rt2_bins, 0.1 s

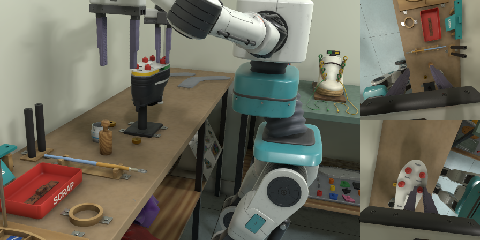R 400 -27 236, 0 0 -100, -99 -17 0, 19. L 392 362 291, 0 0 -100, 100 -1 0, 70. Base. Camera -19 1282 485, 24 -91 -32, -96 -27 4

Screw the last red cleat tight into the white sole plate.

0 128 128 128 128 128 129 186 128 128 128 128 128 128 116 128 128 128
